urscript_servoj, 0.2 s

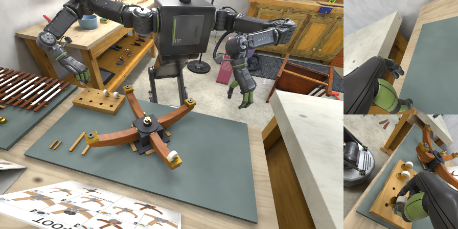R joints 77 128 -100 96 134 -76 -105, 122 -554 867, 0 1 -100, 50 87 0, 6, tips 15 32 124, 15 62 125, 6 43 68, -10 40 60, -21 40 54. L joints 96 32 -95 111 57 -89 95, 500 101 944, 0 0 -100, -97 -26 0, 56, tips 15 -12 125, 24 -82 125, 7 -83 125, -10 -40 66, -21 -39 59. Torso joints 369. Base. Camera 922 -345 1385, -65 24 -72, 28 96 7
servoj([1.3484, 2.2286, -1.7371, 1.6739, 2.3452, -1.3320, -1.8327]) # right
rq_move(239) # right
set_thumb([0.015, 0.032, 0.124]) # right
set_index([0.015, 0.062, 0.125]) # right
set_middle([0.006, 0.043, 0.068]) # right
set_ring([-0.010, 0.040, 0.060]) # right
set_little([-0.021, 0.040, 0.054]) # right
servoj([1.6761, 0.5645, -1.6550, 1.9389, 0.9997, -1.5614, 1.6497]) # left
rq_move(107) # left
set_thumb([0.015, -0.012, 0.125]) # left
set_index([0.024, -0.082, 0.125]) # left
set_middle([0.007, -0.083, 0.125]) # left
set_ring([-0.010, -0.040, 0.066]) # left
set_little([-0.021, -0.039, 0.059]) # left
set_torso([0.369])
set_base([0.000, 0.000, 0.0000])

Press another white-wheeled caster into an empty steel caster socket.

servoj([1.3224, 2.2019, -1.6351, 1.6894, 2.3558, -1.3523, -1.7362]) # right
rq_move(255) # right
set_thumb([0.017, 0.053, 0.117]) # right
set_index([0.019, 0.042, 0.118]) # right
set_middle([0.006, 0.043, 0.065]) # right
set_ring([-0.010, 0.041, 0.057]) # right
set_little([-0.021, 0.040, 0.053]) # right
servoj([1.6759, 0.5633, -1.6551, 1.9374, 0.9997, -1.5613, 1.6496]) # left
set_index([0.024, -0.083, 0.125]) # left
set_little([-0.022, -0.039, 0.059]) # left
set_base([0.000, 0.000, -0.0004])
